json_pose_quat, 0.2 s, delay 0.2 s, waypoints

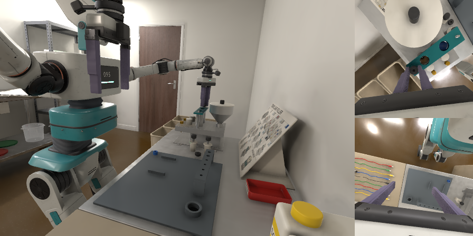R 331 -252 348, 0 0 -100, 0 100 0, 128. L 537 444 212, -1 0 -100, -56 -83 1, 28. Base. Camera 617 -711 394, -21 95 -24, 97 22 6
{"right": {"position": [0.331, -0.252, 0.348], "rotation": [0.000, 0.000, -1.000, 0.000], "gripper": 0.128}, "left": {"position": [0.537, 0.444, 0.212], "rotation": [0.003, 0.956, -0.294, -0.002], "gripper": 0.028}, "base": [0.000, 0.000, 0.000]}

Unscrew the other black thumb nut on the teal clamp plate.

{"right": {"position": [0.330, -0.252, 0.347]}, "left": {"position": [0.537, 0.443, 0.211], "rotation": [-0.001, 0.985, 0.172, -0.003], "gripper": 0.000}, "base": [-0.001, 0.000, 0.000]}
